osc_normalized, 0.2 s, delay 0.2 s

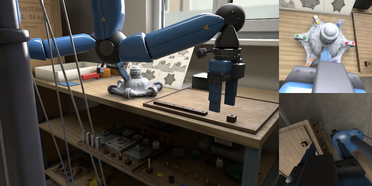R 156 -525 100, 1 0 -100, -93 37 -1, 71. L 452 -53 87, 57 -25 -78, -40 -92 0, 0. Base. Camera -498 -594 296, 87 43 -25, 44 -90 -1

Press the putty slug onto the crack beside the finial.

[0.000, 0.000, 0.000, 0.000, 0.000, 0.000, -0.50, -0.018, 0.008, 0.045, 0.023, 0.058, 0.001, 1.00, 0.000, 0.000, 0.000]
